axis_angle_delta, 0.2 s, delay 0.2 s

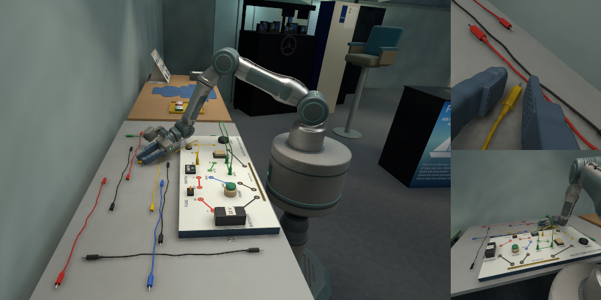R 735 185 24, 56 74 -38, 82 -57 12, 23. Base. Camera 164 1193 629, 17 -88 -44, -97 -22 7

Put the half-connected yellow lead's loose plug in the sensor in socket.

position: 0.0 0.0 -0.5; rotation: 0.06 -0.14 -0.99 0.2
